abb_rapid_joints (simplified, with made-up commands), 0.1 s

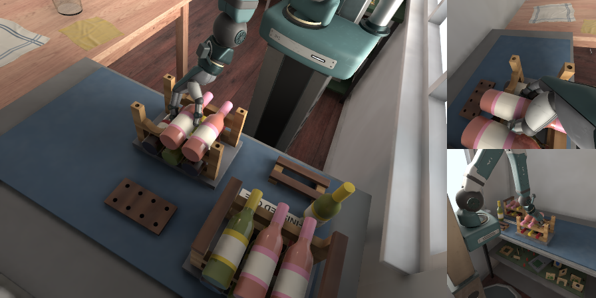R joints 12 30 140 -22 89, 495 -61 943, 54 50 -68, 15 -85 -50, 45, tips 15 18 124, 23 78 125, 6 77 125. Torso joints 718. Base. Camera 815 226 1427, -53 -27 -81, -61 78 13
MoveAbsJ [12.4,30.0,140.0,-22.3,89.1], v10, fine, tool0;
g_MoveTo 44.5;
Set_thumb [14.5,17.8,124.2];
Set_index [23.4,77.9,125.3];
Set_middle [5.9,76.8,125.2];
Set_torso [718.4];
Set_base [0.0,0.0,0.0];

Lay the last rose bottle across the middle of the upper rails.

MoveAbsJ [12.6,30.3,140.3,-23.3,88.9], v40, fine, tool0;
g_MoveTo 29.7;
Set_thumb [18.1,46.3,117.1];
Set_index [22.8,62.8,122.9];
Set_middle [5.8,63.3,121.8];
Set_base [-0.1,0.0,0.0];
